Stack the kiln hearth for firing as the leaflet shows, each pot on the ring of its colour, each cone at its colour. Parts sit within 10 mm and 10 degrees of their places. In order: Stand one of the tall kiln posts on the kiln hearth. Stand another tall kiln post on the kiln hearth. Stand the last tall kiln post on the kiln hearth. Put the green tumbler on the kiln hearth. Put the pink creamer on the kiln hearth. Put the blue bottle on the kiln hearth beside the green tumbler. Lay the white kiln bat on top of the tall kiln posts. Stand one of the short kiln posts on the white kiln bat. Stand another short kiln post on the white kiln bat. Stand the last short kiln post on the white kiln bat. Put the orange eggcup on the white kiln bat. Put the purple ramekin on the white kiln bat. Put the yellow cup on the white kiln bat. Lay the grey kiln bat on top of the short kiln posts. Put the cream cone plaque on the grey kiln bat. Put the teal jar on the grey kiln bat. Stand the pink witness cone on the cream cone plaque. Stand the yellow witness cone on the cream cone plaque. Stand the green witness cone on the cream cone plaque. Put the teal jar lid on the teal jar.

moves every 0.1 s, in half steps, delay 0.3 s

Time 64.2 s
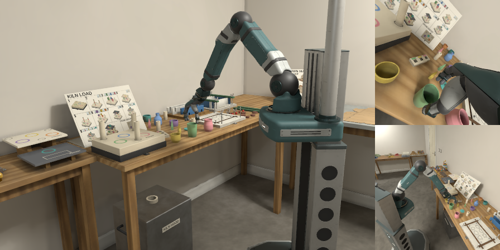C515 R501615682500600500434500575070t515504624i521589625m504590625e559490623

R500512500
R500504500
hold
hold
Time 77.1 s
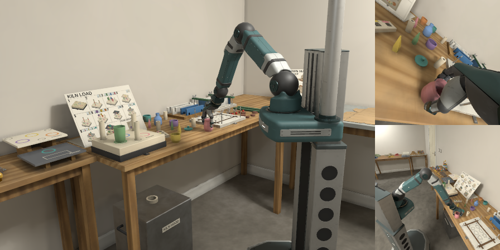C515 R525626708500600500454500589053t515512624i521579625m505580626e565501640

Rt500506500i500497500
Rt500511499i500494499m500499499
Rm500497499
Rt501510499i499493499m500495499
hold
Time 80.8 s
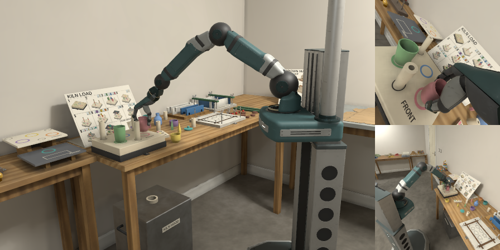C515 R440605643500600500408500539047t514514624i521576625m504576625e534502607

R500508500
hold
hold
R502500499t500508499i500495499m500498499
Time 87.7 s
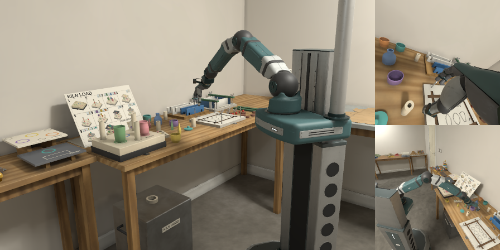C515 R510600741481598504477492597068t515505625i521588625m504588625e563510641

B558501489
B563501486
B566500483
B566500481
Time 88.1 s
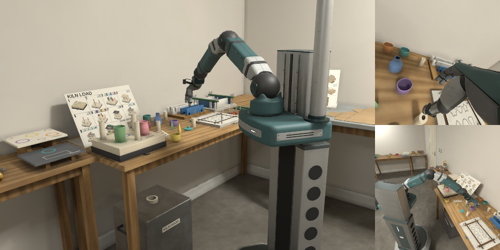C515 R495600739481598505481492598068t515505625i521588625m504588625e547510637

B565500482
B563501482
B558501482
B552501482
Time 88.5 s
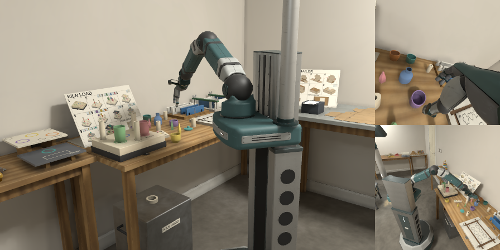C515 R476600737482598506486492599068t515505625i521588625m504588625e522510633

B544500483
B536501486
B526501491
R502498499 B516501493
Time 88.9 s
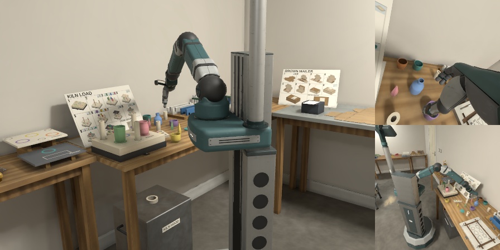C515 R460600737482598507491492599068t515505625i521588625m504588625e500510631

hold
hold
hold
hold
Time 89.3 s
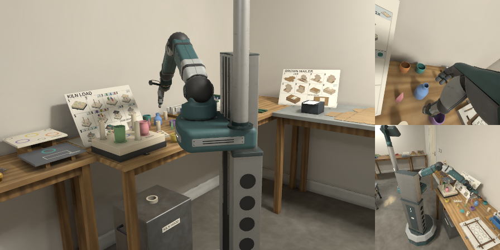C515 R454600738483598507494492599068t515505625i521588625m504588625e490510630

R496502502 B500500500
R490510516501492493500
R479520533502482486500
R470528542504478482500
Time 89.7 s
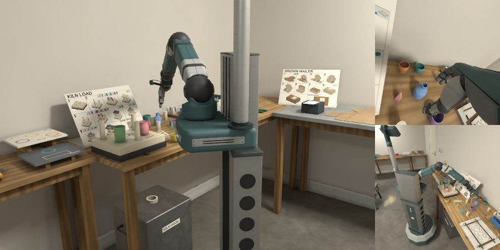C515 R455600738482598507494492599068t515505625i521588625m504588625e490510630

R469528545504478482500
R475522535504482485500
R483516524504486489500
R490506512
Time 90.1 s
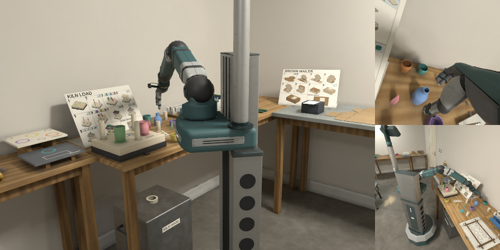C515 R450605745492599507480491598068t515505625i521588625m504588625e487519635

hold
R500500500
hold
R500500500500500500500
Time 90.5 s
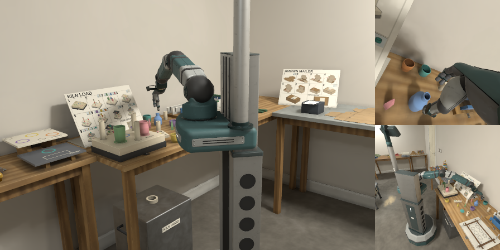C515 R447607750498600508471492595068t515505625i521588625m504588625e485530639

hold
hold
R498530501
R498562501
R498576501
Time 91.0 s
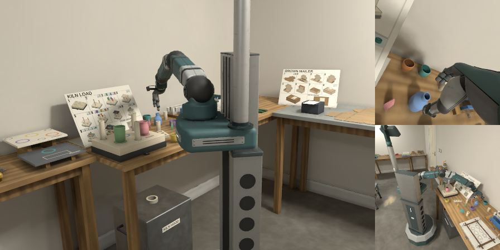C515 R447607750498600508471491595068t515505625i521588625m504588625e485530639

R500572500
R502558499
R502540499
R500520500
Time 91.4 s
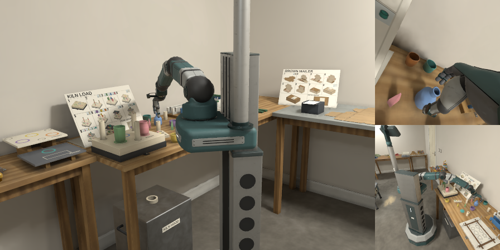C515 R447620750498600508471492595068t515505625i521588625m504588625e485537640

R500506500
hold
hold
hold
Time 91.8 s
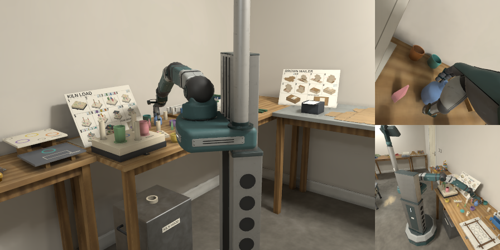C515 R447627750498600508471491595068t515505625i521588625m504588625e484544641

Rt500504500i500495500m500495500
hold
Ri500495500m500495500
Rt500504500i500495500m500495500
Ri500495500m500495500
Rt500504500i500495500m500495500
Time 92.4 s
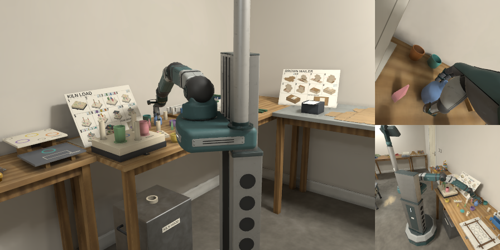C515 R447628750498600508471491595061t515508625i521584625m504584625e484544641

Rt500504500i500495500m500495500
Rt500504500i500495500m500495500
Rt500504500i500495500m500495500
Rt500504500i500495500m500495500
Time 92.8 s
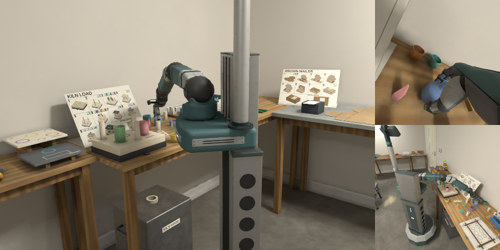C515 R447628750498600508471491595051t515512625i521578625m504578625e484544641

Rt500501500i500499500m500499500
Rt500505499i500498499m500499499
Rt500510499i500496499m500498499
Ri500495499
Rt500510499i500494499m500496499
Ri499493499
hold
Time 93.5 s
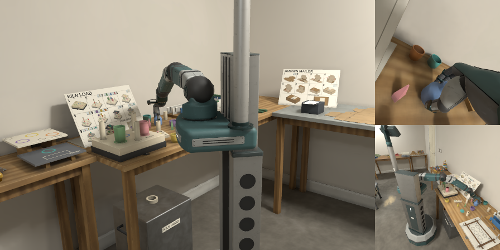C515 R447628750498600508471492595044t515515624i521574625m504574625e484544641

Rt501510499
hold
R500478500
R500442500
R497414490
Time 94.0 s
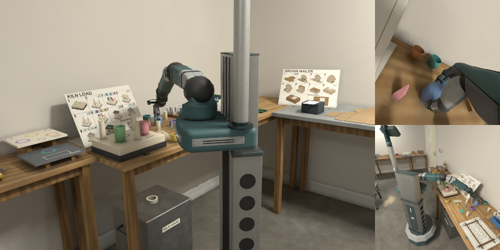C515 R447628750498600508471492595043t515516625i521574625m504574625e484544641

R492404471500498500500
R485414447500494500500
R476436422500492500500
R472454404500492500500
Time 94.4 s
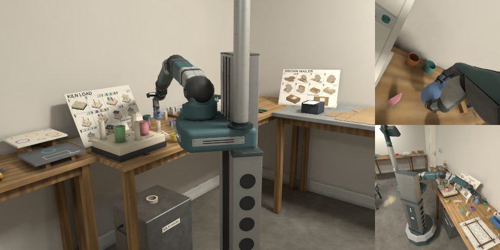C515 R447614748497600508471491595043t515515625i521574625m504574625e485535640

R469464399497490499500
R469466399497490499500
R468466397498488501500
R468466397499488498500
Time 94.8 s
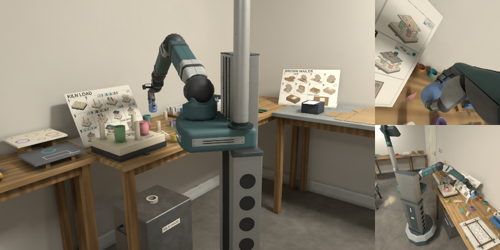C515 R442601731497600509465490593043t515515625i521574625m504574625e484511630

R468468397497488499500
R466468396497488499500
R466466396498486501500
R467466398500486500500
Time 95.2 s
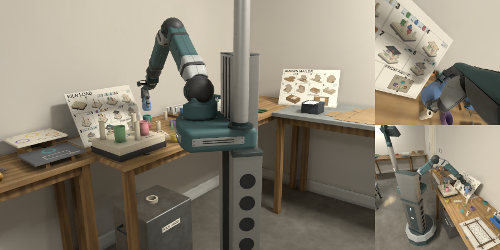C515 R435594709497600509457491590043t515515625i521574625m504574625e484495616

R467466398498486501500
R466468396497484499500
R466468396497482499500
R464466397497482499500
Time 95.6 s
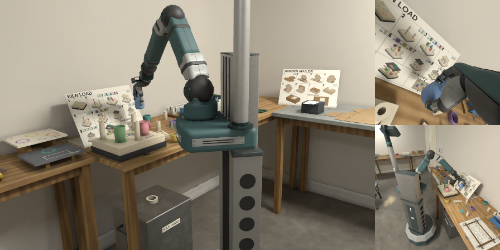C515 R429586686495600509448490585043t515515625i521574625m504574625e485483601

R466466396498482501500
R466476396498480501500
R463492395498480501500t499510498i500494499
R468526411497482499500
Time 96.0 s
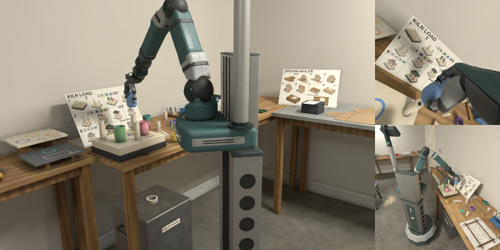C515 R422579664495600507438491578043t515515625i521574625m504574625e488476587

R477570437497486499500
R485598465
R490606485
R495594494
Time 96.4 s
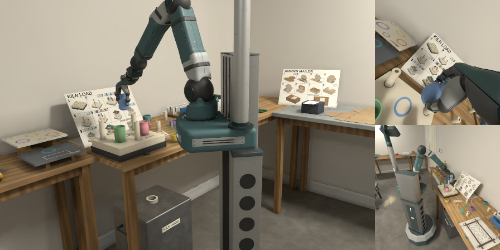C515 R416581644494600506428491569043t514516624i521574625m504574625e491473578

R499574498
R500546500
R500518500
Rt501510499
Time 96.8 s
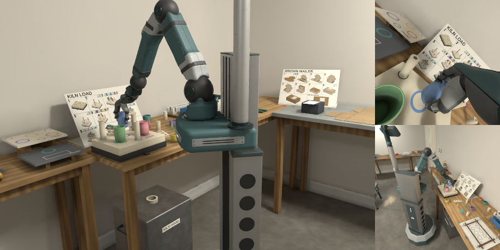C515 R415602641494600505427492568043t514516624i521574625m504574625e480479587

hold
hold
hold
R497512499
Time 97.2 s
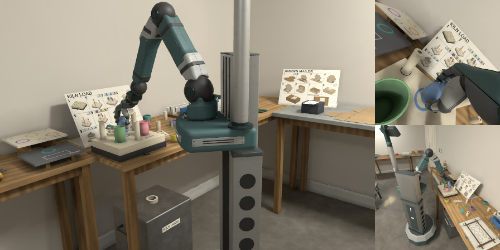C515 R415607641494600506427492568043t514516624i521574625m504574625e476482590

R497524499498502501500
R497524499
R498516501
R500510500
hold
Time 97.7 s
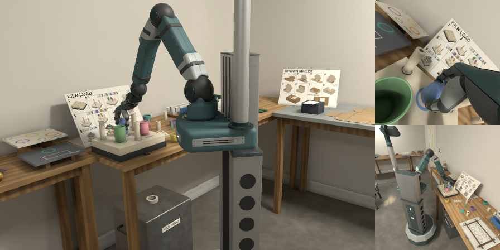C515 R415609641494600505427492568043t515516624i521574625m504574625e474483592

hold
Rt501507500i500496500
Rt500502500i500499500m500499500
Rt500499500i500501500m500501500
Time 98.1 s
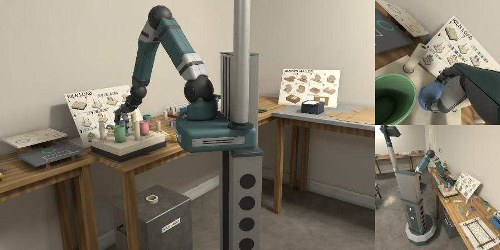C515 R414612641493600505427492568043t515515624i521573625m504574625e473484593

Rt500497500i500503500m500503500
Rt500495500i500505500m500505500
Rt500490500i500512500m500513500
Rt500493500m500511500
Rt500497500
hold
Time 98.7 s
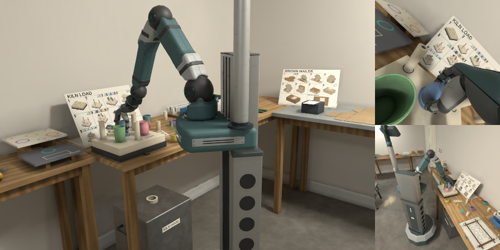C515 R414612641493600505427492568050t515512624i521577625m504577625e473484593

hold
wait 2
R500464500
R500430500
R503428496
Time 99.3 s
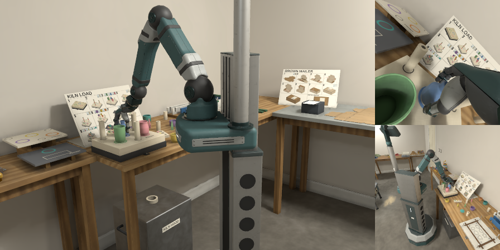C515 R414612641493600505427492568066t515506624i521587625m504587625e473484593

R502444499
R498470501
hold
hold
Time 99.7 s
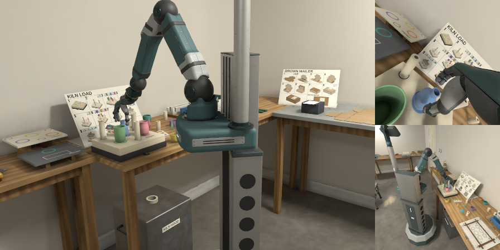C515 R415600641493600505427492568066t515506624i521587625m504588625e479479587

hold
Ri500501500m500499500
Rt500496501i498506501m500489498
Rt500489500i496513500m501466480
Rt501485499i495515499m502460462
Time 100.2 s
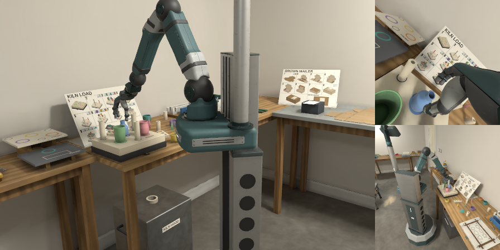C515 R414597641493600505427492568066t515506624i521587625m504588625e482477585

Rt501486498i496512498m502471458
hold
hold
Rm500499494
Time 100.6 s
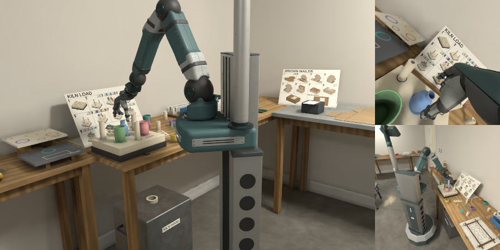C515 R414597641493600505427492568067t515494624i517602625m505549597e482477585

Rm500500495
R496486496502498504500t500512501i500487501
R487464487505496506500
R475462472511492512500t500514501i500487500
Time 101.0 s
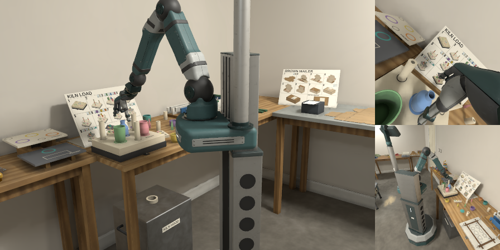C515 R414597641493600505427492568071t515488623i516604624m506543577e482477585

R459482458516486519500t500512500i500490500
R445500449518482522500t500513500i500488500
R438508448519482524500t500512500i500488500
R432512449518482527500t500501500i499500500
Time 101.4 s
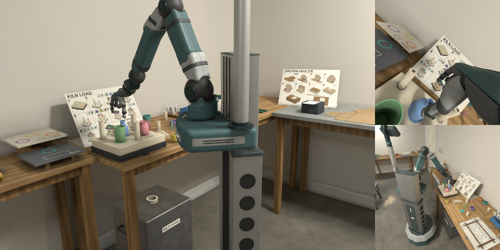C515 R410591637486598510425483564050t515502624i516589625m506543574e484475581

R426516452516482528500t500504500i500497500m500500499
R419522456516484528500i500497500m500500501
R414526458514484529500m500500501
R410530463514484529500t500504500
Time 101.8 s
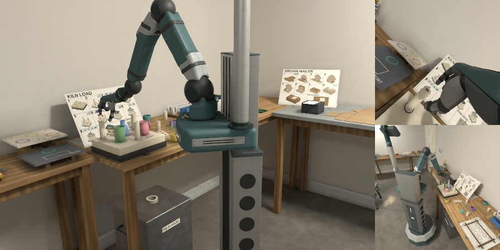C515 R396592627466592521423460550035t515512625i515580626m506543574e477478581

R408534468514486527500t500502500i500497500m500500499
R405536476513488525500t500506499i500493499m500500497
R405538481510490524500t500501500i500498500m500500499
R405540485509490522500t500501500i500502500m500500501
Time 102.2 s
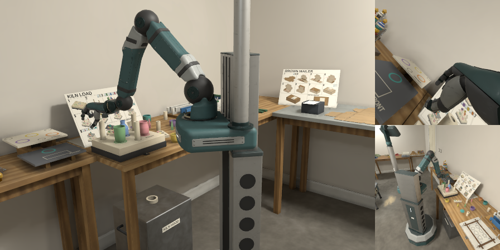C515 R376597619446580526428440535029t515516624i515576626m506543575e460489584

R404542488509492522500
R404542492509492522500
R406540491508494521500
R419536494505494518500
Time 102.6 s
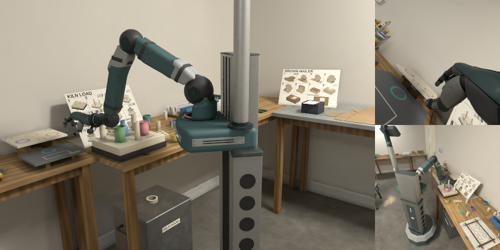C515 R355605616431567527437426524025t515518624i516574625m506543574e443507586

R439526495505496513500
R462516497503498510500
R484506499
hold
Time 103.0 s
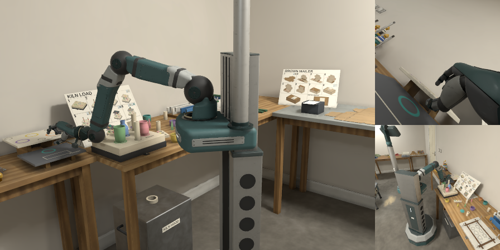C515 R335613614421556526447417518026t515518624i515575625m506543574e432527586

hold
hold
hold
R487504518500502500500
R472506534500504500500
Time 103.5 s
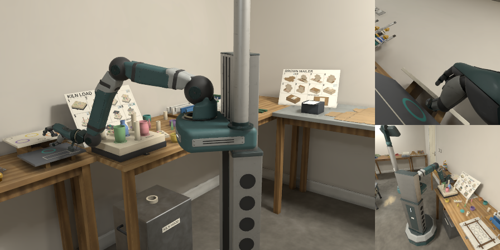C515 R332615614419553526450415517026t515518624i515575625m506543574e430533586

R468508539500504500500
R471508535500504500500
R477508530
R480508526502502499500
